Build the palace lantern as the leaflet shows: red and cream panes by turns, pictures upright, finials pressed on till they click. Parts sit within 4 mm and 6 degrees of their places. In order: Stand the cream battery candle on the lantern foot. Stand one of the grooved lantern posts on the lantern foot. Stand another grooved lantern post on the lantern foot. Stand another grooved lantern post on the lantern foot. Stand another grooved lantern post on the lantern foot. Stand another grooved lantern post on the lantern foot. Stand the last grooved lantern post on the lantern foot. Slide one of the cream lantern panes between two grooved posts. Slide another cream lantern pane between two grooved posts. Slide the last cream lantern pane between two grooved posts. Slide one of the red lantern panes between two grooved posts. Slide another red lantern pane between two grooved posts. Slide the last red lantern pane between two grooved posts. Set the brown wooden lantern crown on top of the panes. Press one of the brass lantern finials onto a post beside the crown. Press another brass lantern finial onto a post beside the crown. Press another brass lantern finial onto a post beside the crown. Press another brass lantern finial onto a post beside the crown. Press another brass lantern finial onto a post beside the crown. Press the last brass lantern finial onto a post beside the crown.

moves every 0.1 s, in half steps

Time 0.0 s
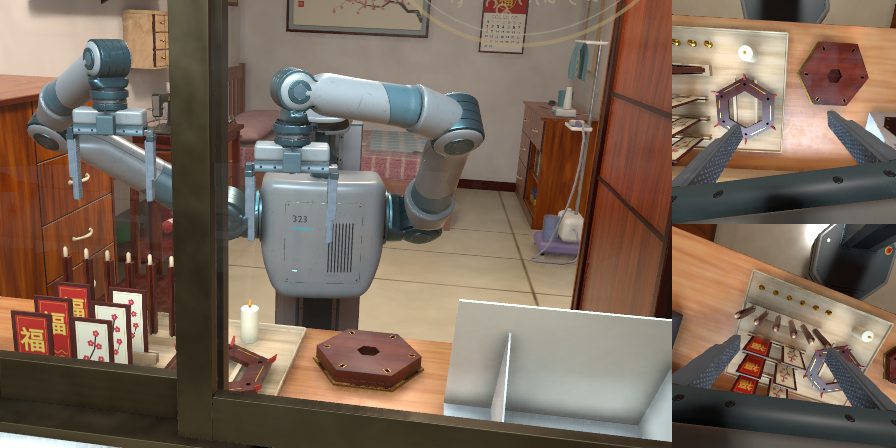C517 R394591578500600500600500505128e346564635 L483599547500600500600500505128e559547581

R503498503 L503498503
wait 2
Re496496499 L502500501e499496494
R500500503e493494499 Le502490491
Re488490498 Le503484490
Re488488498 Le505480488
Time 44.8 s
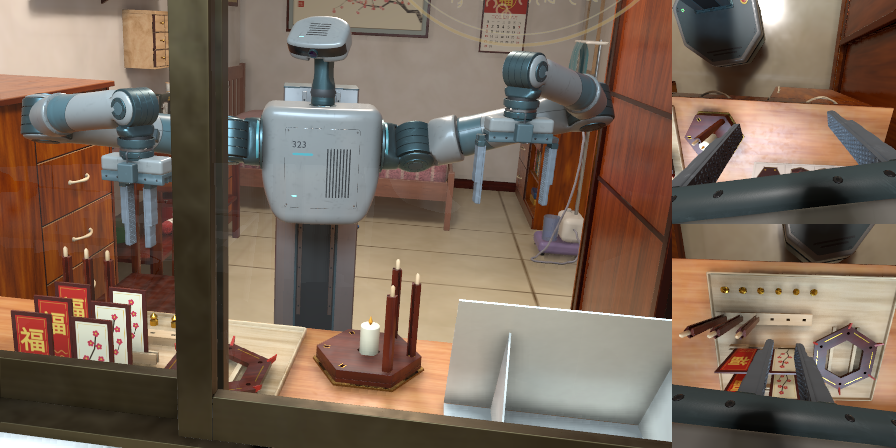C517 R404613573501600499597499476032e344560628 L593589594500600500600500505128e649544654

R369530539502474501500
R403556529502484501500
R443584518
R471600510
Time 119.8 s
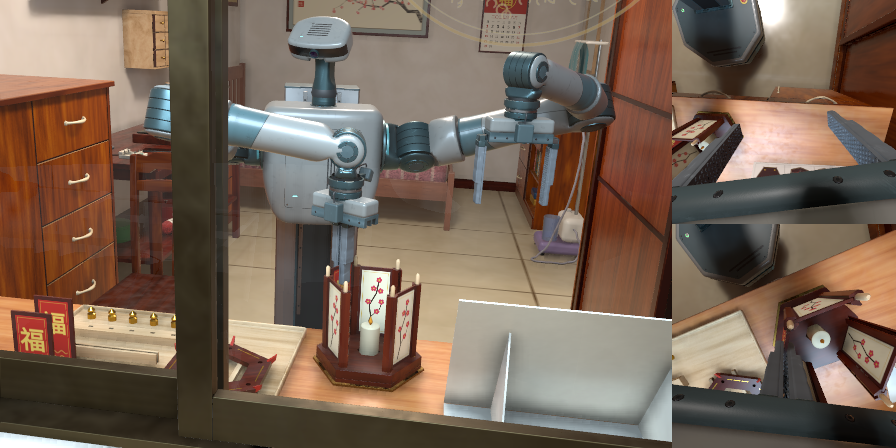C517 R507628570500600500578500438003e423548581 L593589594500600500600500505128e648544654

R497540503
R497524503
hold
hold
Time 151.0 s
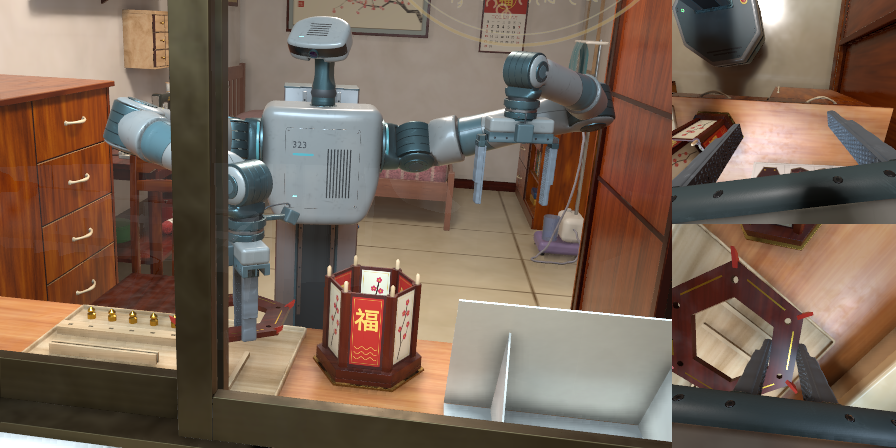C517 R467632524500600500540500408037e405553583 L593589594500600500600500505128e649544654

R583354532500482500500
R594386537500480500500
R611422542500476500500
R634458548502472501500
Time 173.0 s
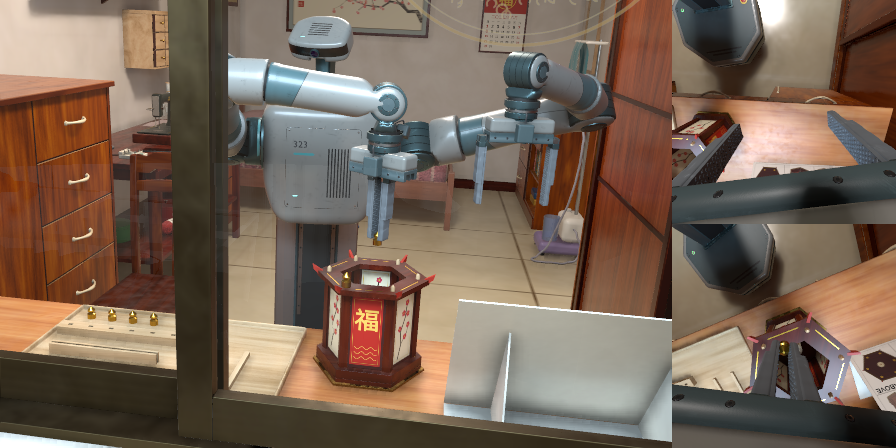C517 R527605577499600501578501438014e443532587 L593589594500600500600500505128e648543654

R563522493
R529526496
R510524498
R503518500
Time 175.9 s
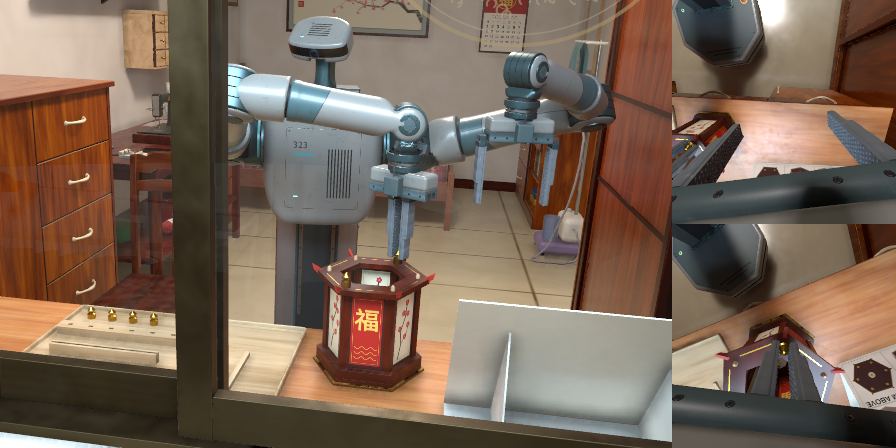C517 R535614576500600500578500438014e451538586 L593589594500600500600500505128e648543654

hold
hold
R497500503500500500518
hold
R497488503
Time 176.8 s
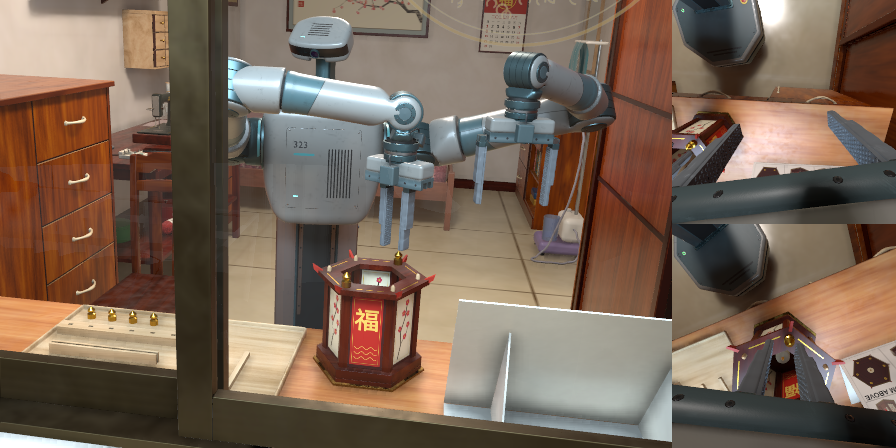C517 R531608576500600500578500438032e448535586 L593589594500600500600500505128e648543654

R375482519500522500500e384470505
R347500524500534500500e357478506
R331512526500540500500e344486513
R326524528500544500500e338494520
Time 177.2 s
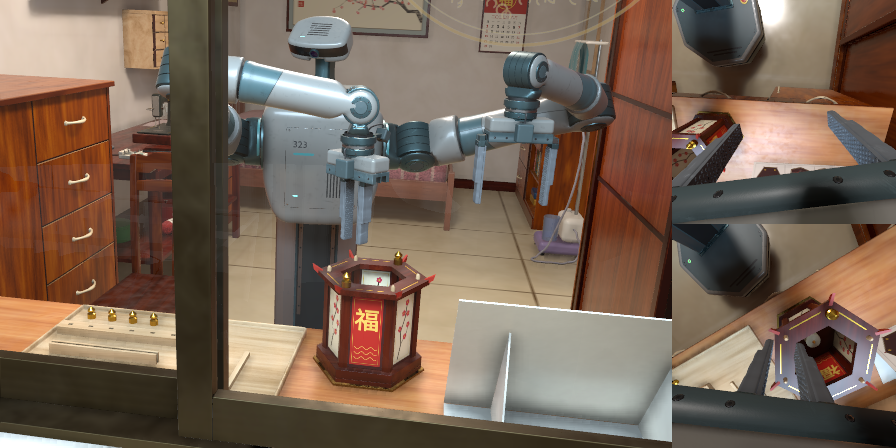C517 R509608579501600499567499426032e428530588 L593589594500600500600500505128e648543654

R325534529502544501500e339504525
R328548529502544501500e341516529
R329560528502544501500e345526533
R334570529503542500500e349536538
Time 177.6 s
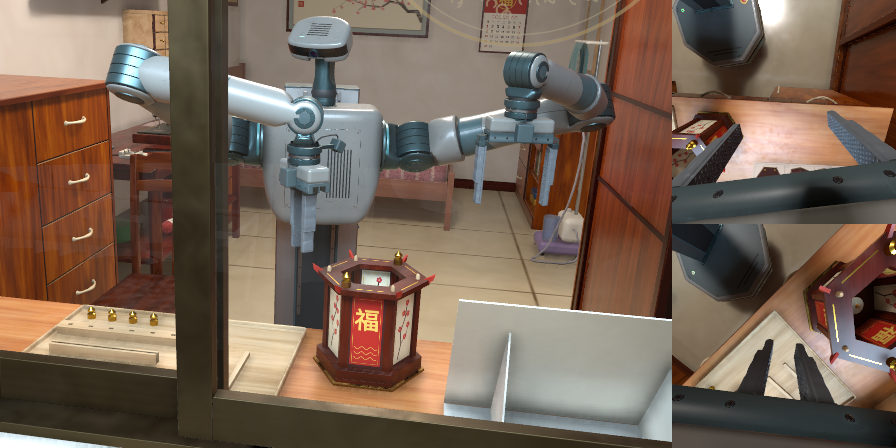C517 R483616583501600499548499412032e403531592 L593589594500600500600500505128e648544654

R335574527502542501500e352544544
R338576527502540501500e356550552
R339578528502540501500e358556559
R339578528502540501500e360562569
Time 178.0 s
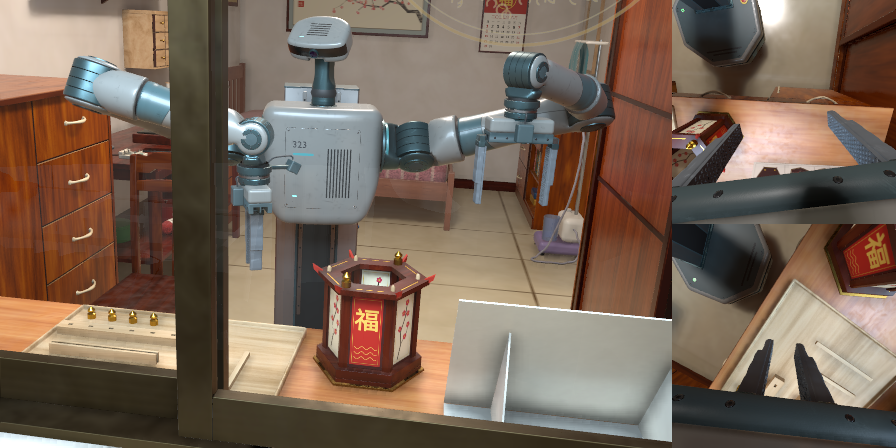C517 R459627586501600500528499404032e380538600 L593589594500600500600500505128e649544654

R339578528502540501500e360570579
R339580528502540501500e364572590
R339580528500540500500e368576603
R341580526500542500500e376576613
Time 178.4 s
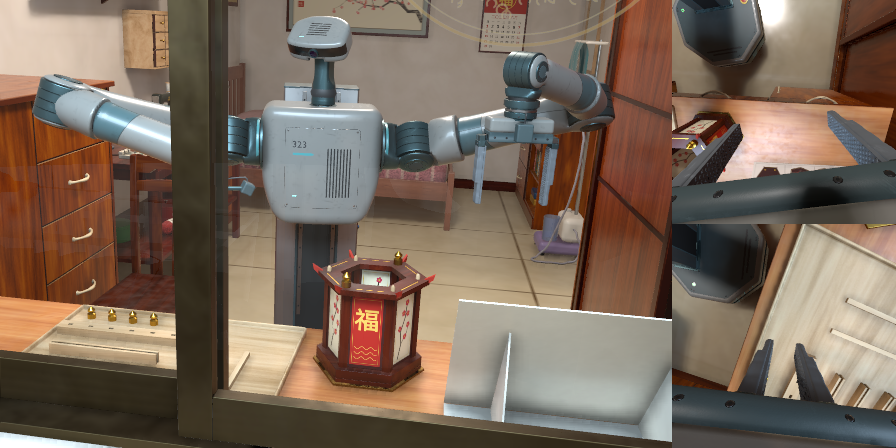C517 R434640590501600500507500400032e358549613 L593589594500600500600500505128e649544654

R342578525499540502500
R355572525500536503500
R372564524500528503500e419582607
R405552518500518503500e445566579
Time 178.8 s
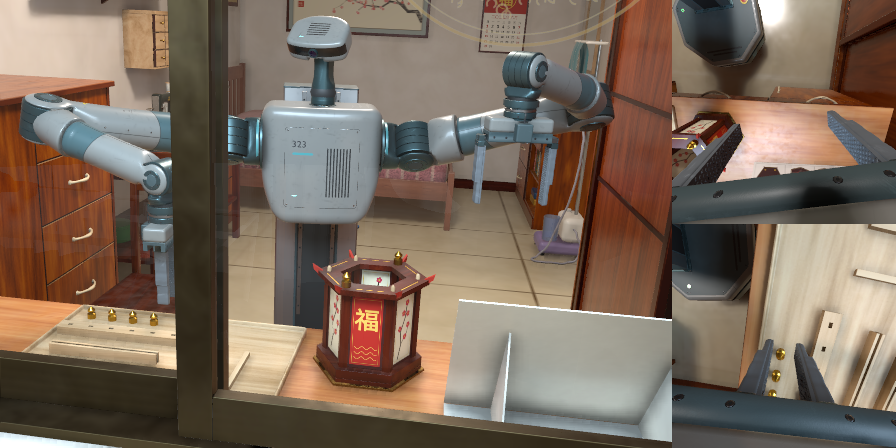C517 R413651593501600500488500401032e341561631 L593589594500600500600500505128e649544654

R439540511
R466526506
hold
hold
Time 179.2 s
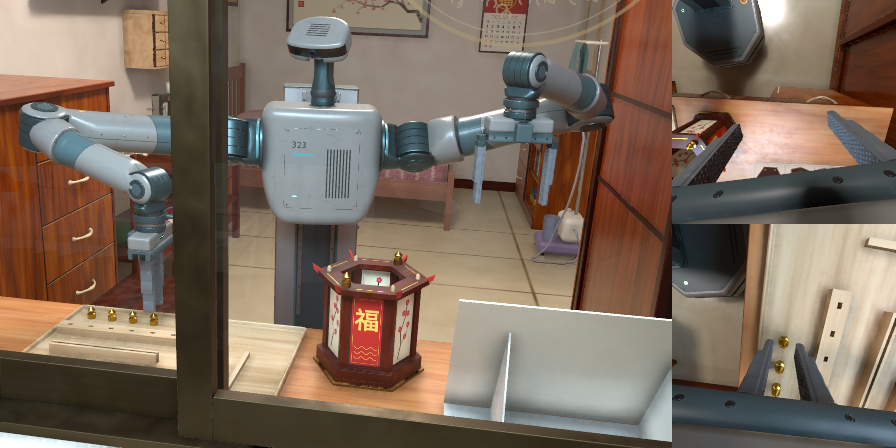C517 R407655594500600500486500401032e337567638 L593589594500600500600500505128e648544654

hold
hold
R500510503
R500524503
R500534503
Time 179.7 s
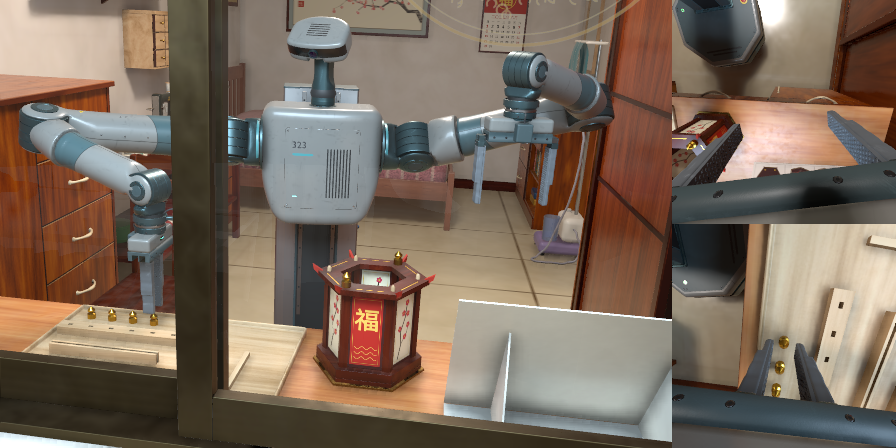C517 R407656594500600500486500401032e337567638 L593589594500600500600500505128e648544654

R500538503
R500528503
hold
hold
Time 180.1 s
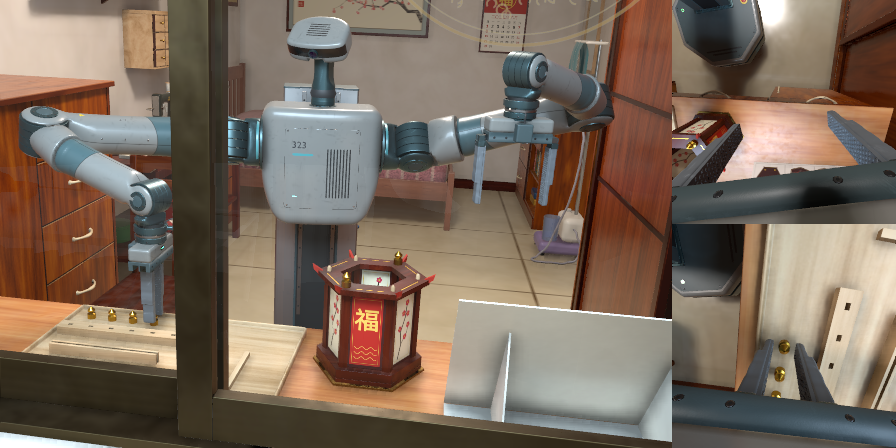C517 R407661594500600500486500401032e338569637 L593589594500600500600500505128e648544654

hold
hold
R500498500500502500468
hold
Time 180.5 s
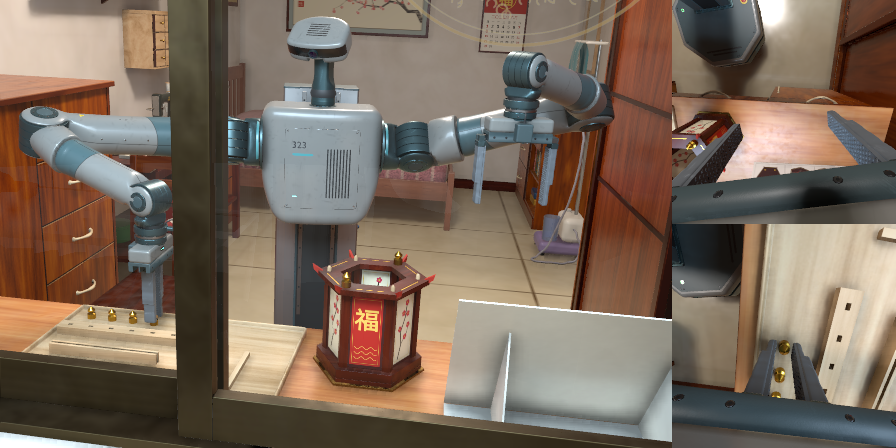C517 R407662594500600500485500401015e338569637 L593589594500600500600500505128e648544654

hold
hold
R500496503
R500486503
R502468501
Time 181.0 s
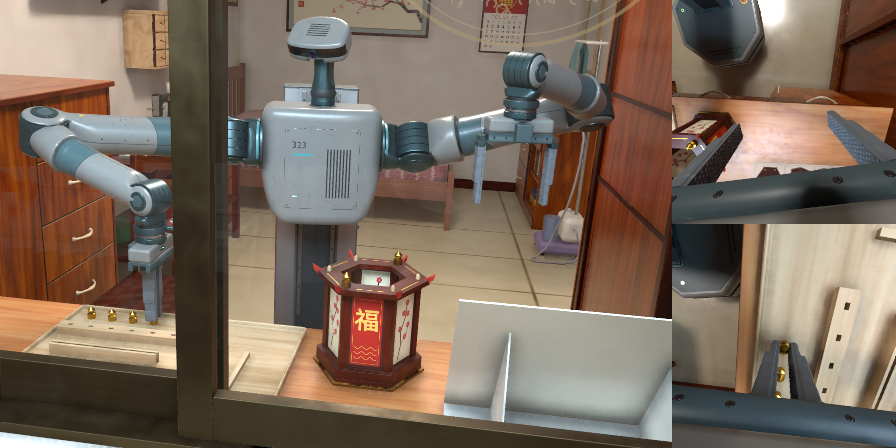C517 R407661594500600500485500401014e338569637 L593589594500600500600500505128e648544654

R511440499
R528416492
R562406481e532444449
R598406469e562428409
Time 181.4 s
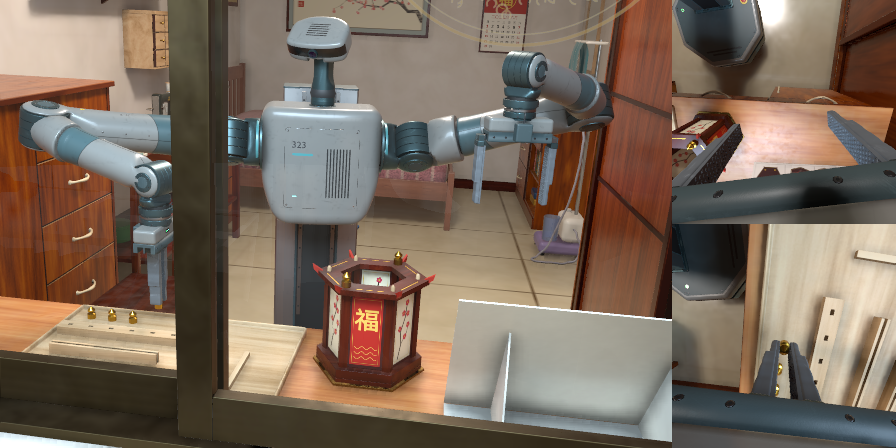C517 R412649592500600500485500401014e339565635 L593589594500600500600500505128e648544654

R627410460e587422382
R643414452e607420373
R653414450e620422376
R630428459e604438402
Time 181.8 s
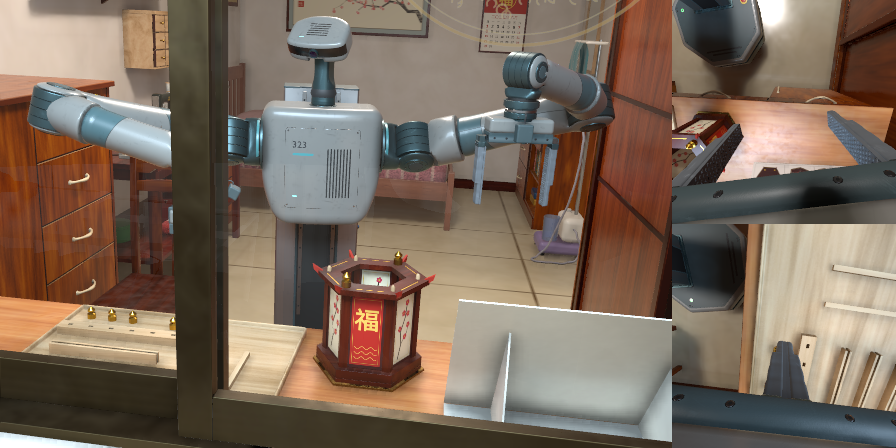C517 R433636585499600500485500401000e353553617 L593589594500600500600500505128e648544654

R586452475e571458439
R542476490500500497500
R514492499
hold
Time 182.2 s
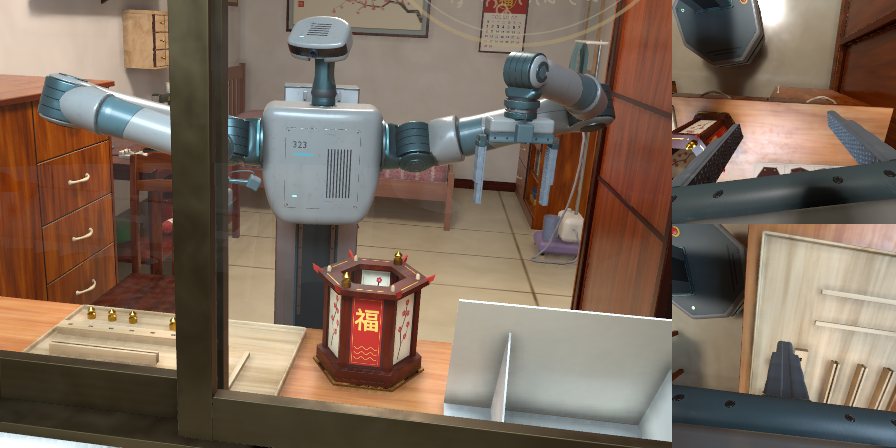C517 R441632583500600500485500401000e362547610 L593589594500600500600500505128e648544654

hold
hold
R492506504500500500532
R482514509
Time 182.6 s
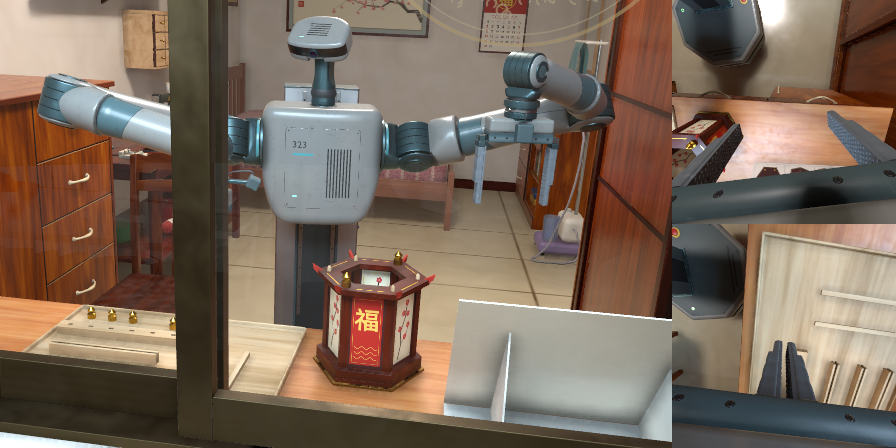C517 R441632582500600500485500401022e362548610 L593589594500600500600500505128e648544654

R464532515
R444550521
R423572527
R409586531
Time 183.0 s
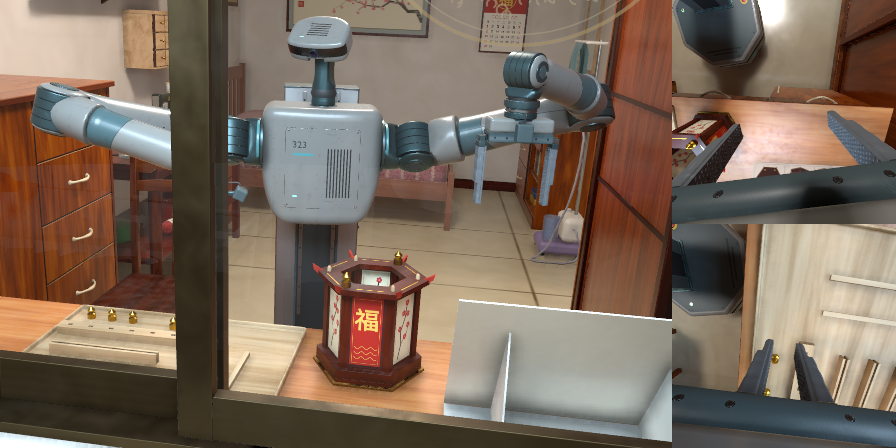C517 R433640585500600500485500401032e356553614 L593589594500600500600500505128e648544654

R408586533e431560565
R418578531e443552559
R440562523e463538542
R462546515
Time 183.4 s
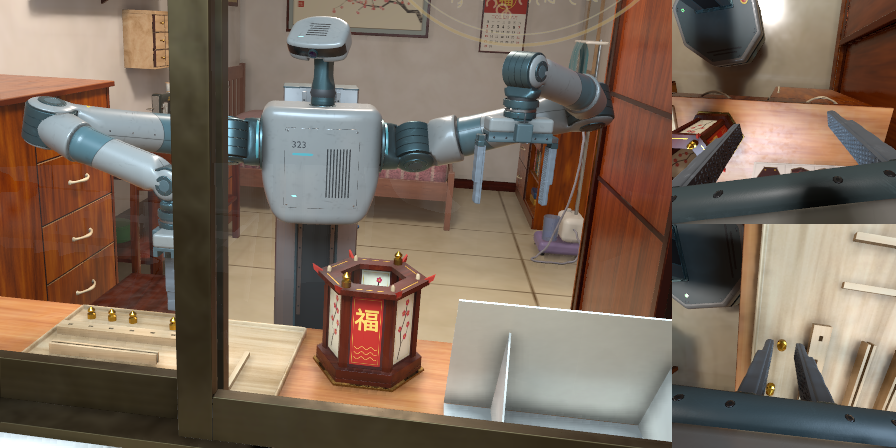C517 R420652589500600500485500401032e347561623 L593589594500600500600500505128e648544654

R480528509
R492514504
hold
hold
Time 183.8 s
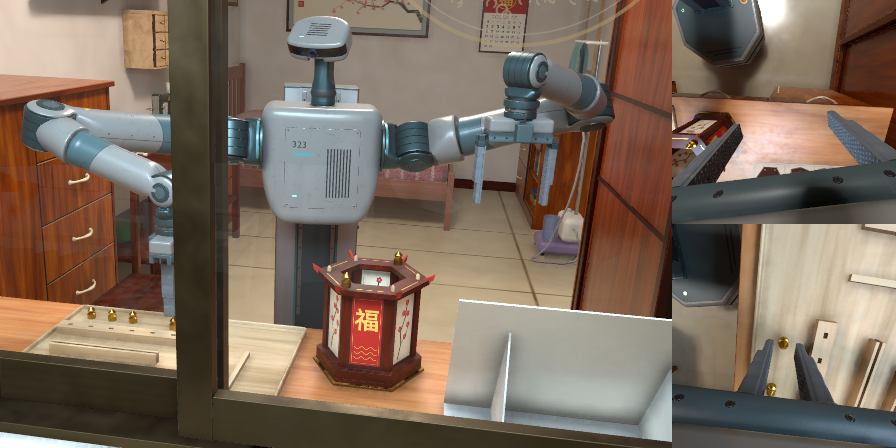C517 R419655590500600500485500401032e345563625 L593589594500600500600500505128e648544654

hold
R500512503
R497524503
R497536503
R497538503
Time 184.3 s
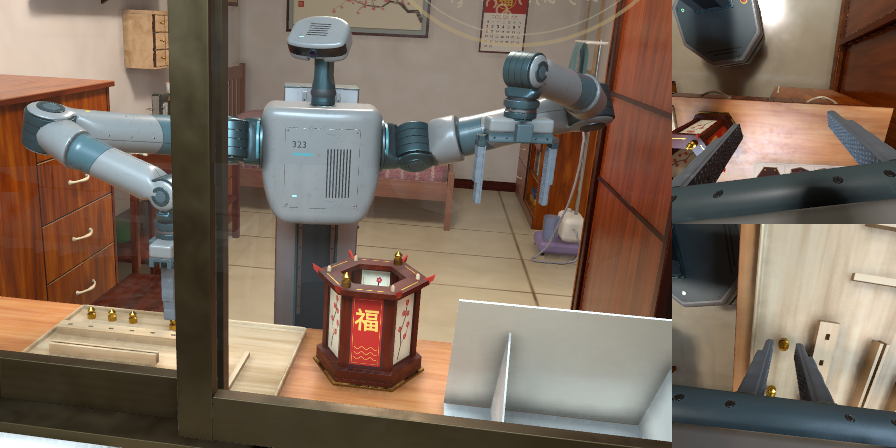C517 R419658590500600500485500401032e345565624 L593589594500600500600500505128e648544654

R497530503
hold
hold
hold
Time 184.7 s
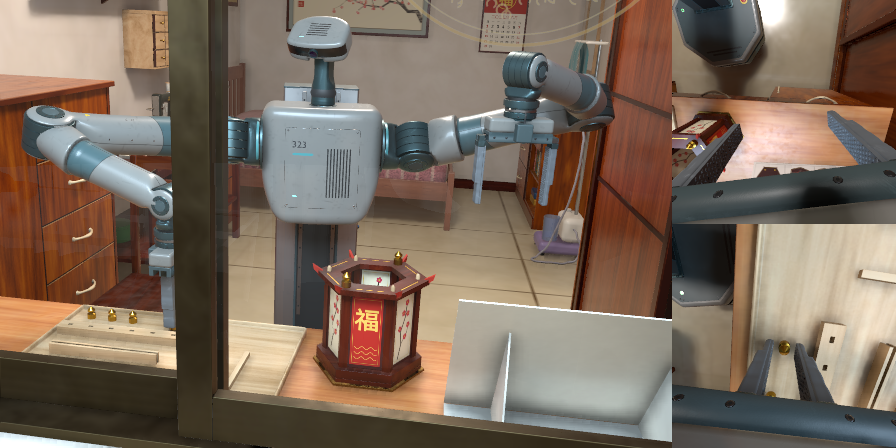C517 R418662590500600500485500401032e345567624 L593589594500600500600500505128e648544654

hold
R499498502500498500468
hold
hold
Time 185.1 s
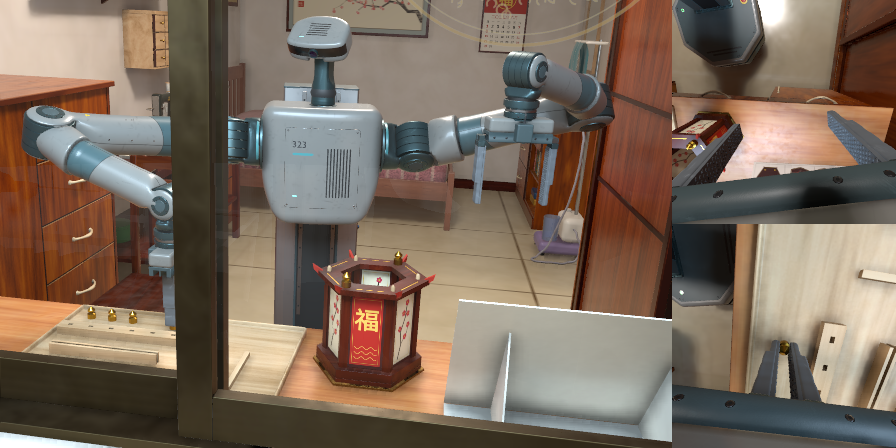C517 R418662590500600500485500401014e345567624 L593589594500600500600500505128e648544654

hold
R502496501
R502484501
R503468500
R513438497e508466496
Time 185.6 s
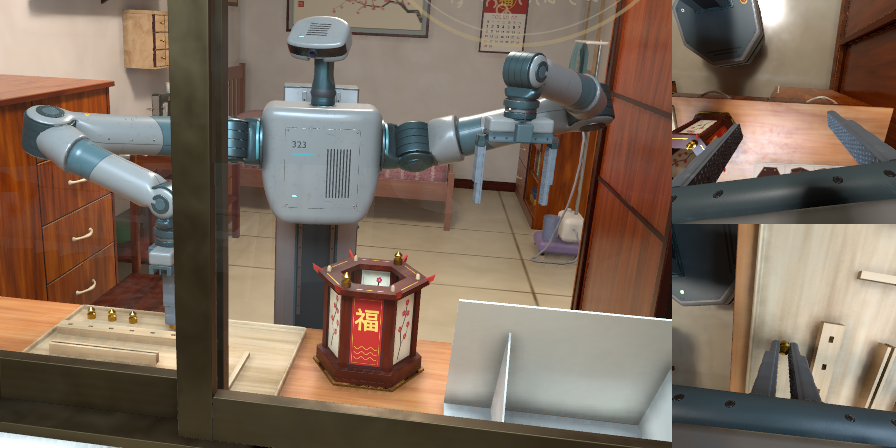C517 R419660590500600500486500401014e345566624 L593589594500600500600500505128e648544654

R529412493
R565398481
R598396469
R627400460e602424402
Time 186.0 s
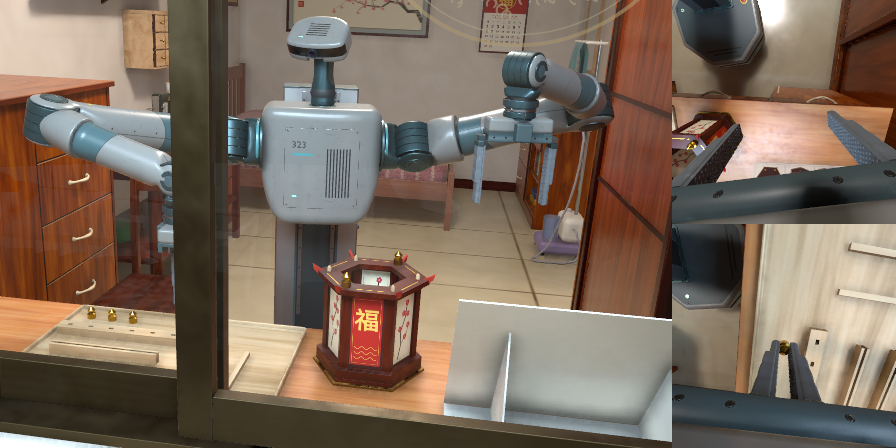C517 R426647587500600500486500401014e350558619 L593589594500600500600500505128e648544654

R643402455500500500500e621420398
R650404453e629420404
R653404453
R653404453
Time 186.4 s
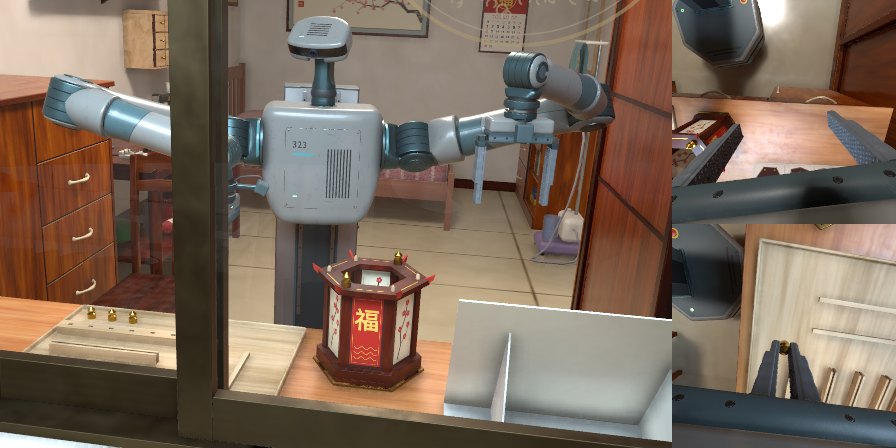C517 R448632580499600501486500401014e369546604 L593589594500600500600500505128e648544654

R652402452
R652404452e644440442
R653406453
R653410453
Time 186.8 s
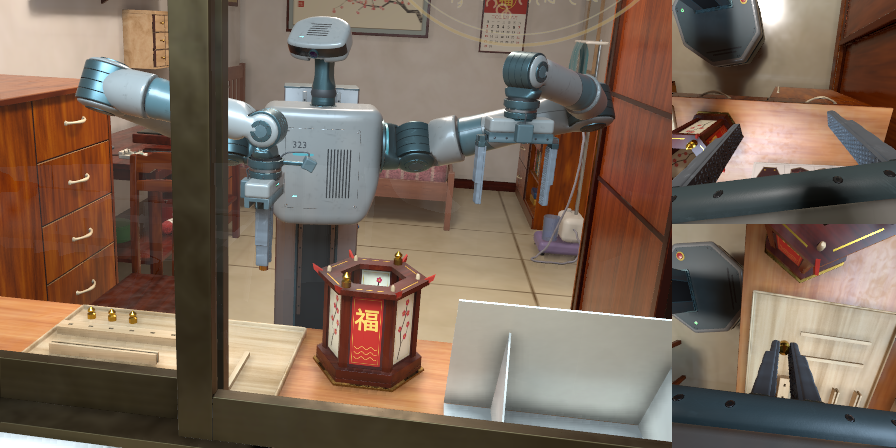C517 R471618572499600501486501401014e390537594 L593589594500600500600500505128e648544654

R653416453
R642436457
R624458463
R590488473e595498480
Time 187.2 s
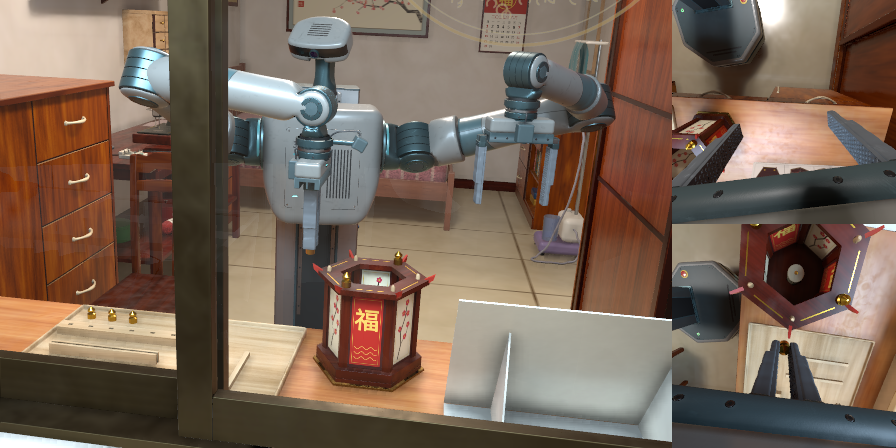C517 R494607565499600501486501401014e412532589 L593589594500600500600500505128e648544654

R558510483
R529520490
R511522496
R503516500
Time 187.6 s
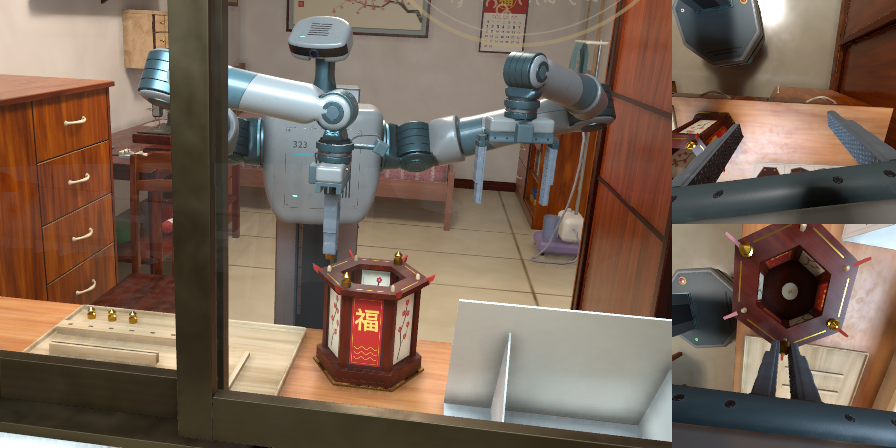C517 R501609562500600500486500401014e420533587 L593589594500600500600500505128e648543654

R500514503
hold
hold
hold
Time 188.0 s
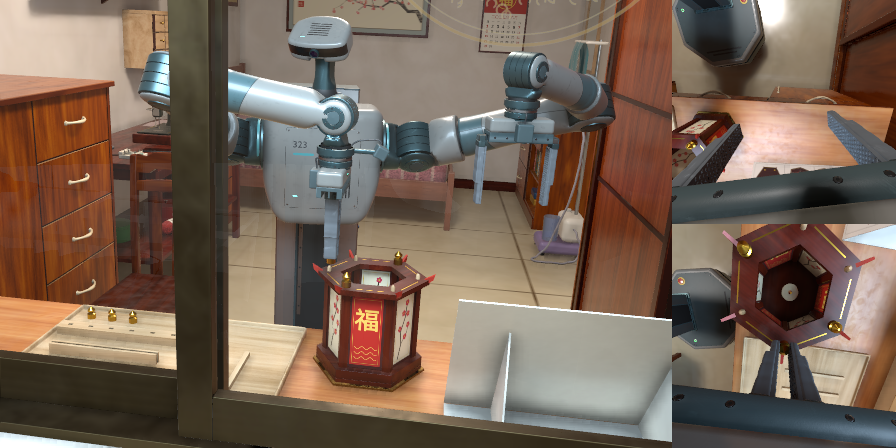C517 R501611562500600500486500401014e420533587 L593589594500600500600500505128e648543654

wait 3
R496498502
hold
hold
R493504502
R493508502
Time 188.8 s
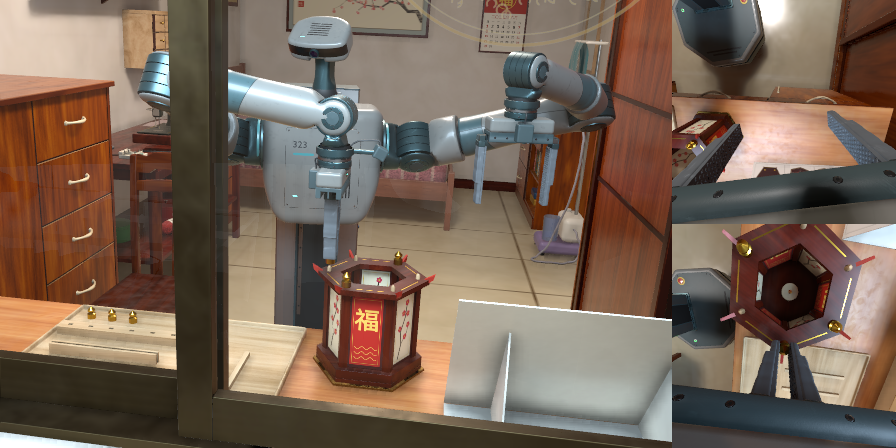C517 R501611562500600500486500401014e420534587 L593589594500600500600500505128e648543654

R494514501
R496518502
R496522502
R497524503
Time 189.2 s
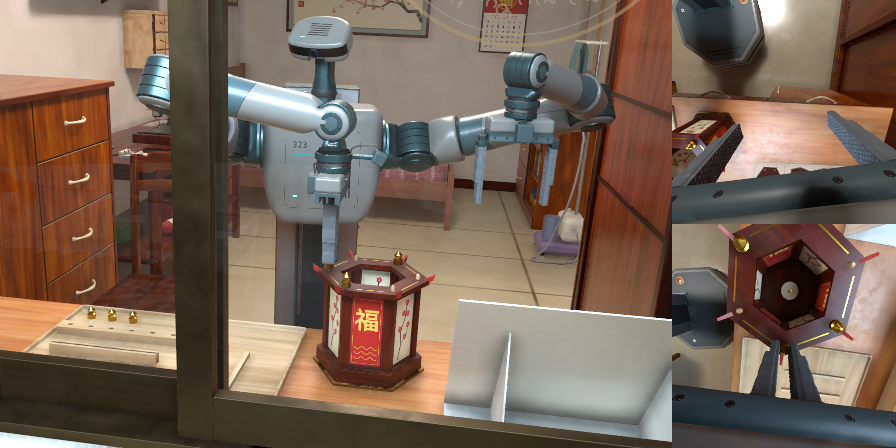C517 R501614562500600500486500401014e419535586 L593589594500600500600500505128e648543654

R497524503
R499520502
R496522502
R497520500
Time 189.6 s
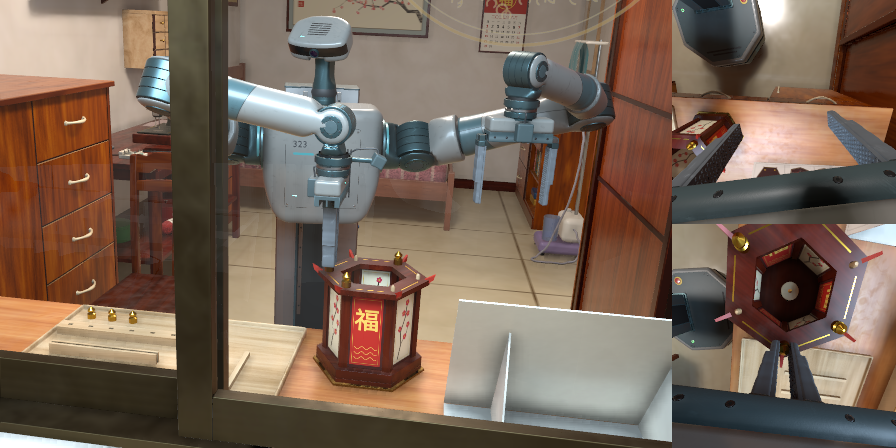C517 R501615562500600499486500401014e419536586 L593589594500600500600500505128e648543654

R496512502
R496504502
R496498502
R496492502
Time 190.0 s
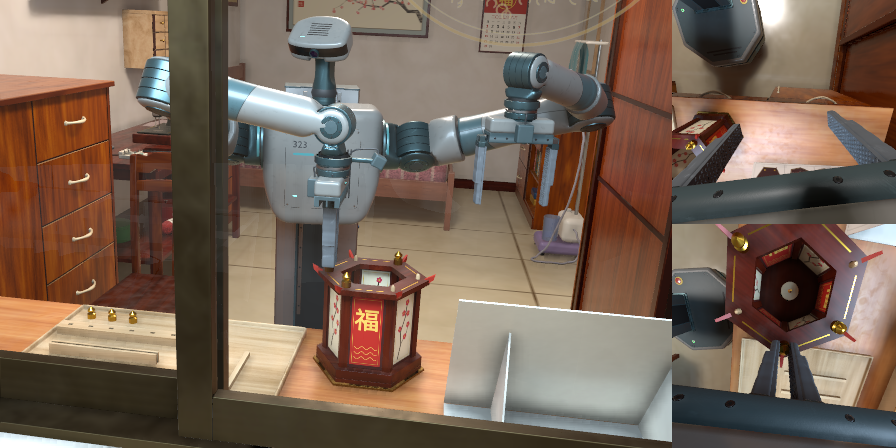C517 R501615562500600500486500401014e419536586 L593589594500600500600500505128e648544654

R496490502
R497490503
hold
hold
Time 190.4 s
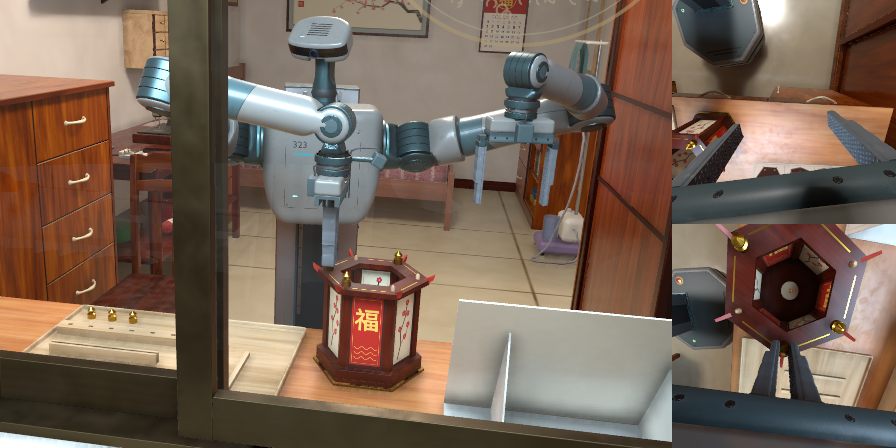C517 R501614562500600500486500401014e419536586 L593589594500600500600500505128e648543654

hold
hold
R497498503500500500518
hold
R495488503
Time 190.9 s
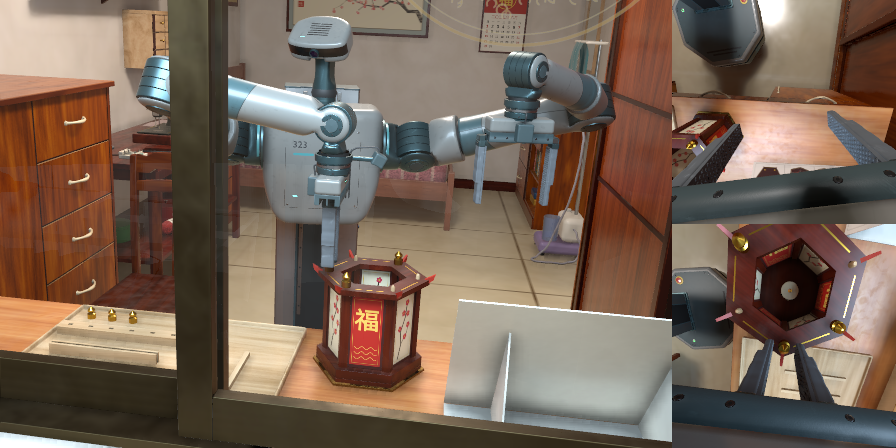C517 R501614562500600500486500401032e419535586 L593589594500600500600500505128e648543654

R492474504
R478466508
R456468516
R426492527e431492518
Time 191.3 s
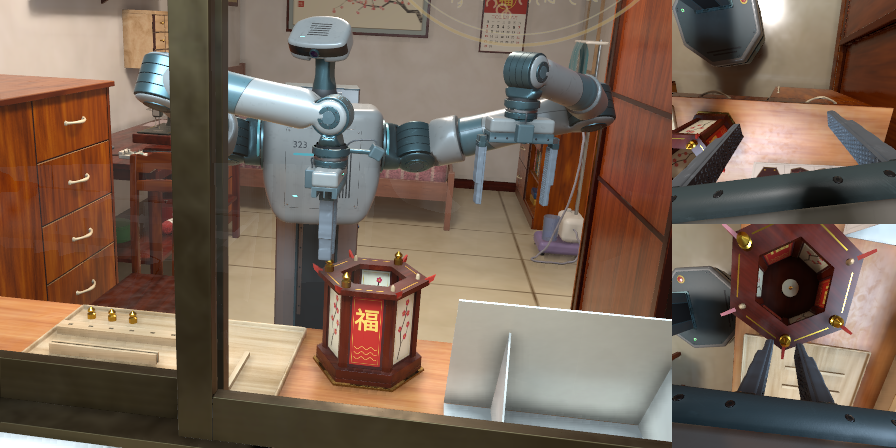C517 R498610563500600500486500401032e417534587 L593589594500600500600500505128e648543654

R397520534e404504522
R373544540e382516527
R358556546
R350564550
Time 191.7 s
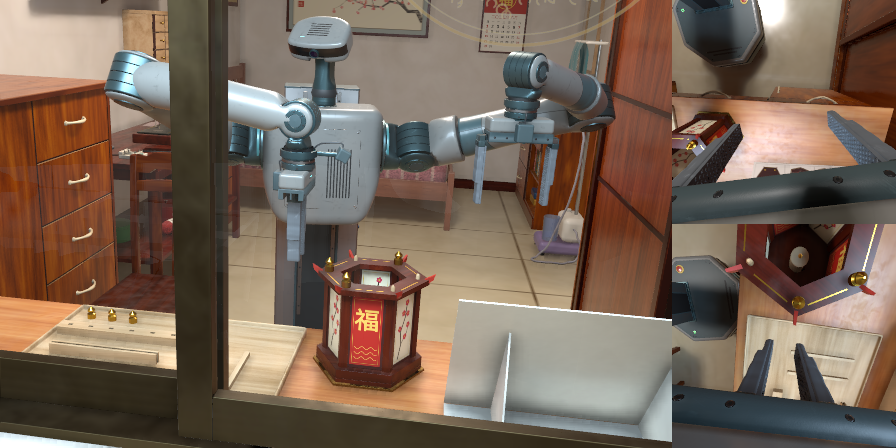C517 R481615568500600500486500401032e400534591 L593589594500600500600500505128e648544654

R349566551
R346566552e360548556
R346566552e363548566
R346566552
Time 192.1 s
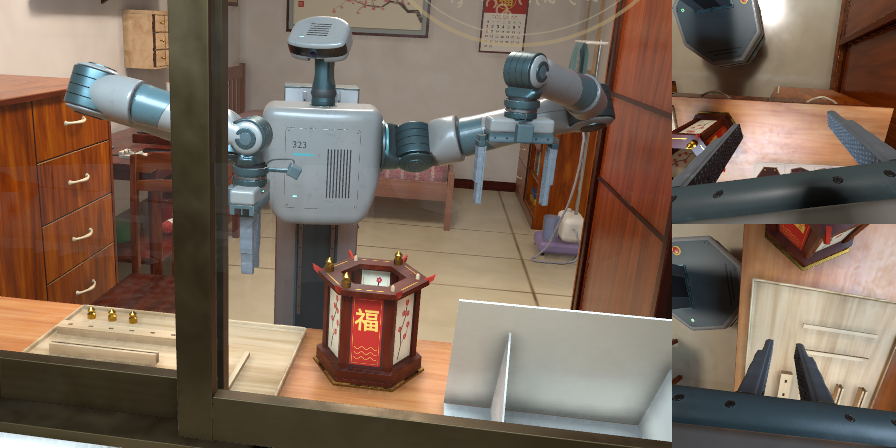C517 R458625575500600500486500401032e378541599 L593589594500600500600500505128e649544654

R346566554
R345566553
R345568553e374566606
R346566552e382568615
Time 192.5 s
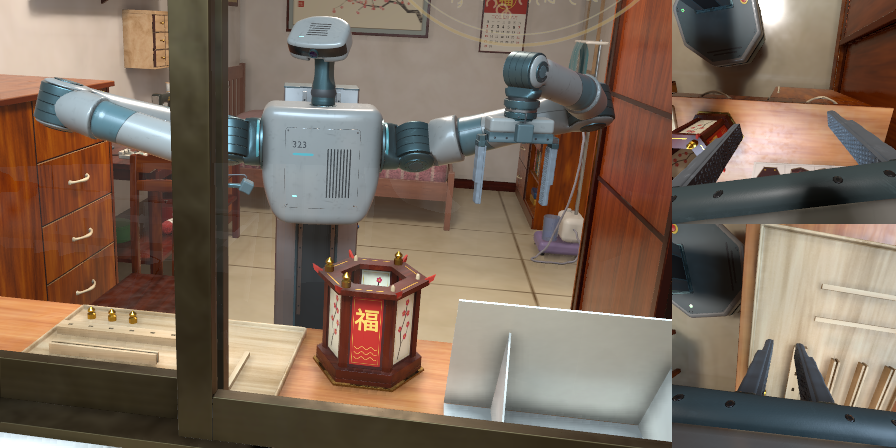C517 R435635583500600500486500401032e357551614 L593589594500600500600500505128e649544654

R347566553e390568624
R349566551e395572634
R351566551e407574638
R362560547e426566631
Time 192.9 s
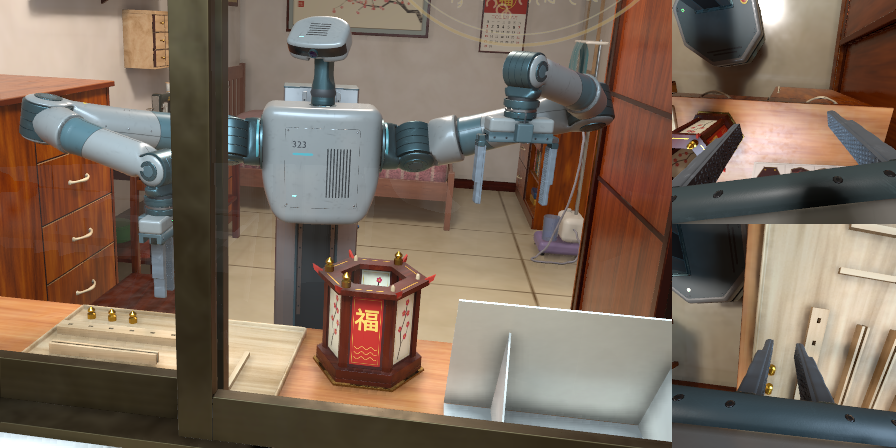C517 R412646590501600500486500401032e340562634 L593589594500600500600500505128e649543654

R382554542
R415542531
R445534519
R471522510
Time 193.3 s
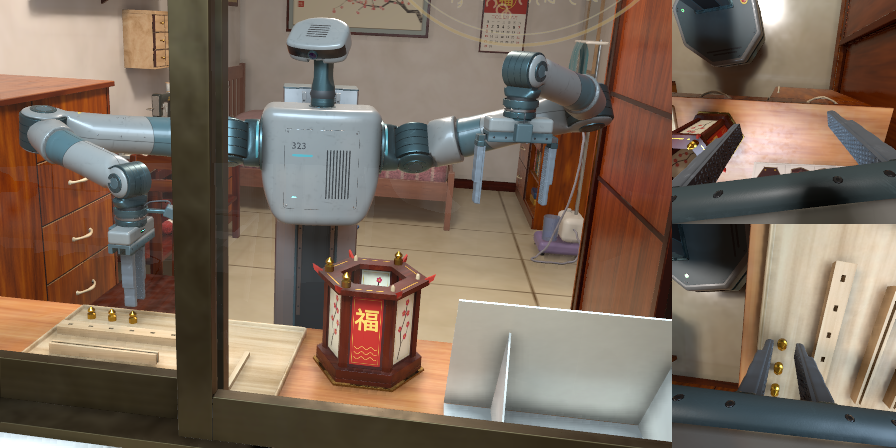C517 R396653595501600500486500401032e332570649 L593589594500600500600500505128e648544654

R488512505
hold
hold
hold
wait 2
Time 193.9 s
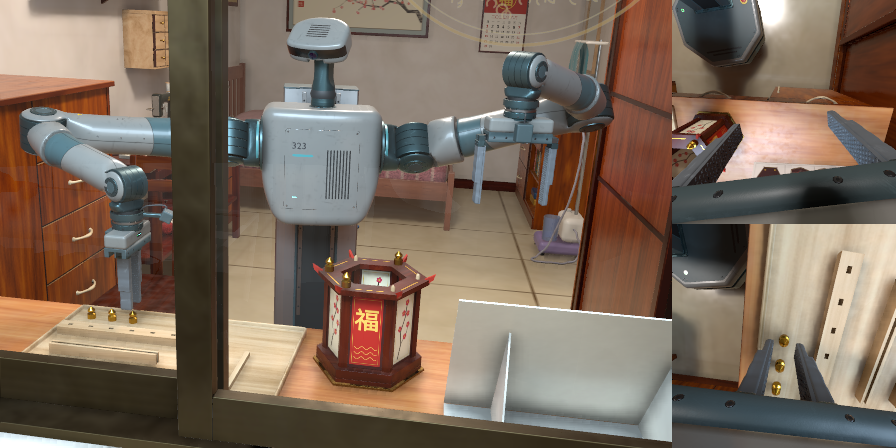C517 R395655596500600500486500401032e332571651 L593589594500600500600500505128e648544654

R502498501
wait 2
R504512501
R504524501
R503536503
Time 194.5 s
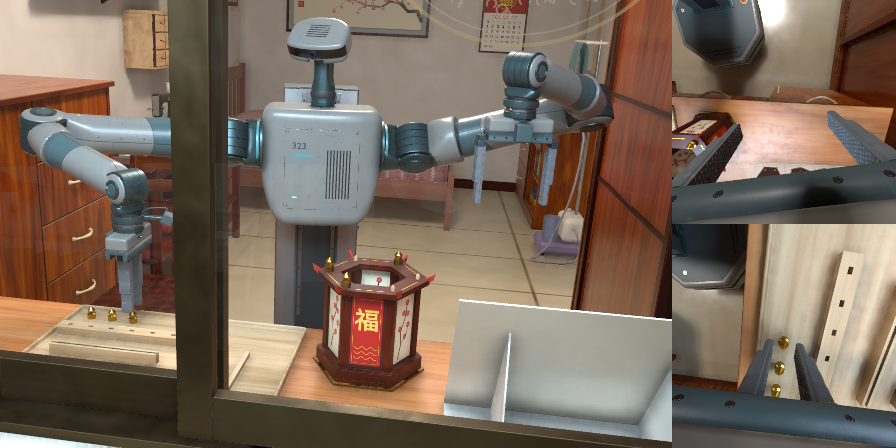C517 R395657596500600500486500401032e332571650 L593589594500600500600500505128e648544654

R503538503
R502528501
hold
hold
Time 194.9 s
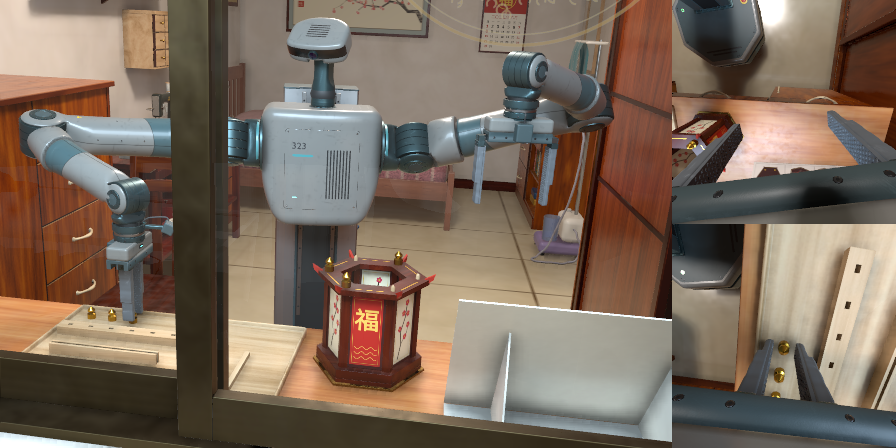C517 R395661596500600500486500401032e332572649 L593589594500600500600500505128e648544654

hold
hold
R500500503498500499468
hold
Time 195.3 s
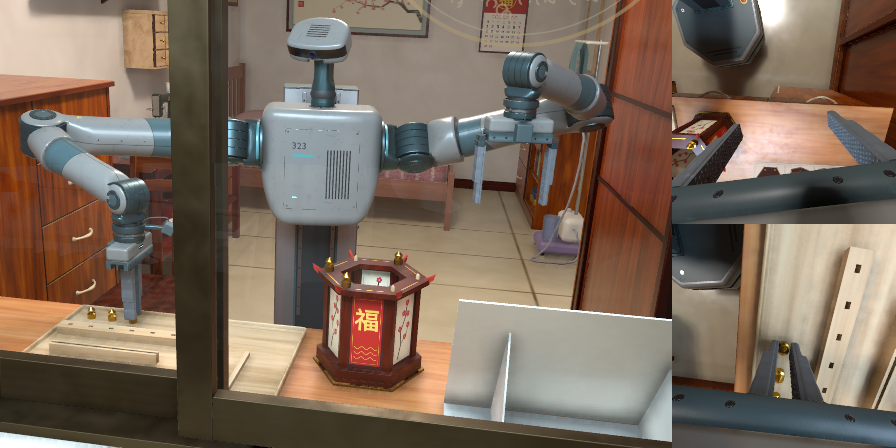C517 R395662596500600500486500401014e332572649 L593589594500600500600500505128e648544654

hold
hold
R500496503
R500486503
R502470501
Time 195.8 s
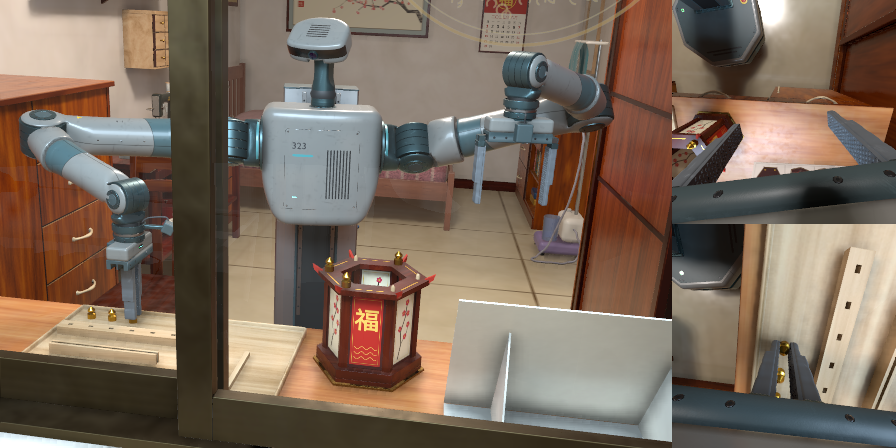C517 R395661596500600500486500401014e332573649 L593589594500600500600500505128e648544654

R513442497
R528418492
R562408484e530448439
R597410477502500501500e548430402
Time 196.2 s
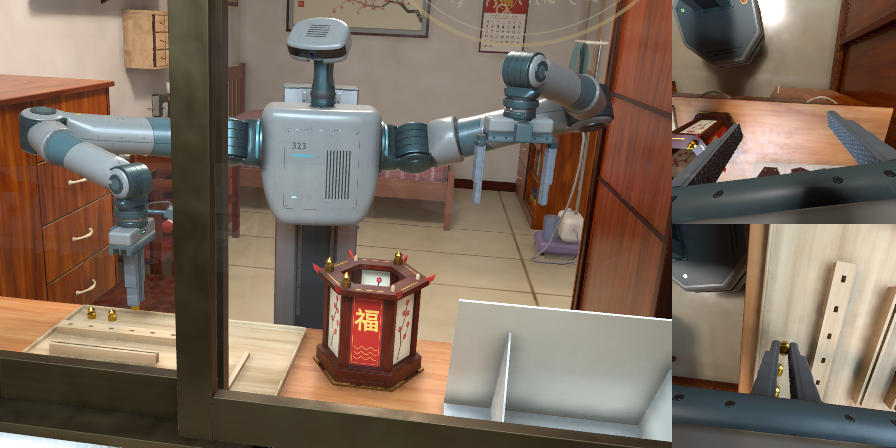C517 R399651595501600499485499401014e333569648 L593589594500600500600500505128e648544654

R630416468e569418370
R647422463e590416357
R657424461e606416356
R660424461e614418366
